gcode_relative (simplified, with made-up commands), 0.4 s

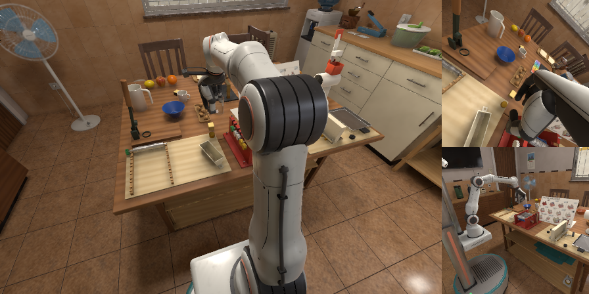R 685 -26 201, -19 -2 -98, 98 3 -19, 13, tips 24 42 155, 25 92 157, 9 62 106, -14 58 93, -31 56 84. Base. Head -18 46. Camera 18 132 675, 66 -21 -72, -30 -95 0

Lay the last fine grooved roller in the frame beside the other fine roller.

G91 G1 X11.3 Y90.3 Z1.3 A0.0 B-3.5 C-0.1 S13.6
M100 (little) 0.9 -0.9 0.6
